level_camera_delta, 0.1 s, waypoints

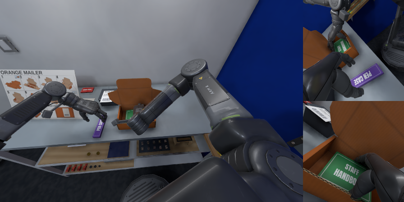R -75 520 374, -2 96 26, -7 -26 96, 96, tips 15 -13 123, 21 106 124, 3 104 125, -12 105 122, -28 96 107. L -303 476 317, 0 100 1, -100 0 -4, 72, tips 15 -3 125, 23 -90 126, 6 -90 125, -10 -40 66, -21 -39 60. Base. Head -27 44. Camera 1403, 1 71 70, 100 -1 0

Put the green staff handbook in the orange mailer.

R500500500500500500500t500500500i500501500m499501500r500501500l500501500 L501500500500499500495t500494500i500502500m500504500r500500499l500500500 B500500500 E499500
